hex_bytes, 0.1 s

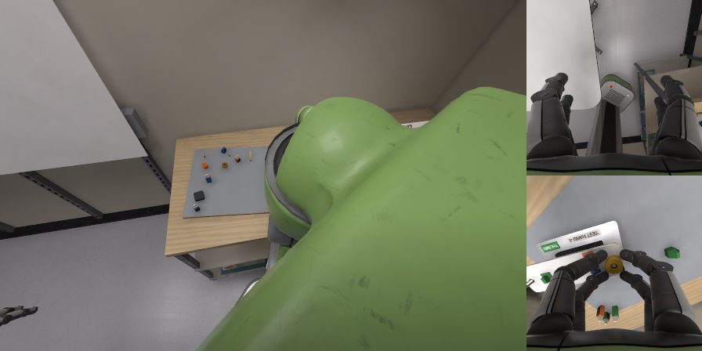R 148 658 500, 0 100 0, -87 0 50, 16, tips 18 -16 147, 18 16 147, -18 16 147, -18 -16 146. L -580 573 -71, 0 100 0, 5 0 100, 126, tips 18 74 147, 18 -74 147, -18 -74 147, -18 74 147. Base. Head -56 55. Camera 774, 0 82 57, 100 0 0

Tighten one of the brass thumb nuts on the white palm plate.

7FB7FA8008008017F7E0180680C8018007E78018007F0800800800800800800800800800800000800800800800800800800800800800800800800800800800800
